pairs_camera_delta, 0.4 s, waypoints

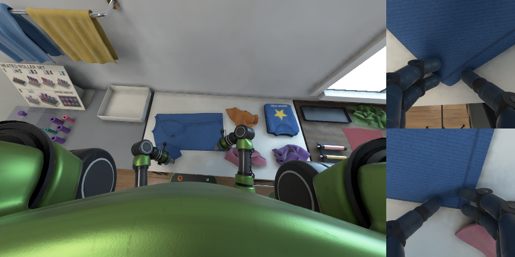R 180 129 822, 0 41 91, 97 -22 10, 24, tips 0 -21 145, 12 20 146, -12 20 146. L -165 199 790, 0 41 91, 97 21 -10, 25, tips 0 21 145, 12 -21 146, -12 -20 147. Base. Head 3 66. Camera 1600, 0 -41 -91

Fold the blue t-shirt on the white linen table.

R: position x=-3 y=+2 z=+2 rotation rx=-0.1 ry=+0.0 rz=+0.0 grip=-8 thumb thumb_x=+0 thumb_y=+4 thumb_z=+0 index index_x=+0 index_y=-4 index_z=+0 middle middle_x=+0 middle_y=-4 middle_z=+0 | L: position x=+0 y=+1 z=+3 rotation rx=+0.1 ry=-0.2 rz=+0.0 grip=-9 thumb thumb_x=+0 thumb_y=-4 thumb_z=+0 index index_x=+0 index_y=+5 index_z=+0 middle middle_x=+0 middle_y=+5 middle_z=+0 | base forward=+0 left=+0 turn_left=+0.0
